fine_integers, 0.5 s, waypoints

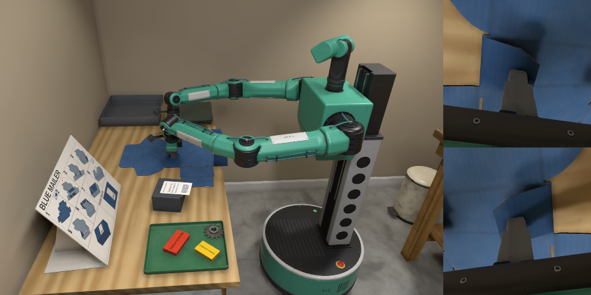R 773 -166 41, -1 29 -96, 1 -96 -29, 0. L 772 -5 42, 1 -29 -96, 2 -96 29, 0. Base. Camera 662 1304 880, -8 -85 -52, -100 8 2
77325,-16615,4081,-28471,-216,123,0,77221,-486,4231,28455,241,100,0,0,0,0

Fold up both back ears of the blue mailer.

75039,-23477,9348,-31431,-230,84,1331,74733,6391,9483,31365,249,17,1600,9,21,-1
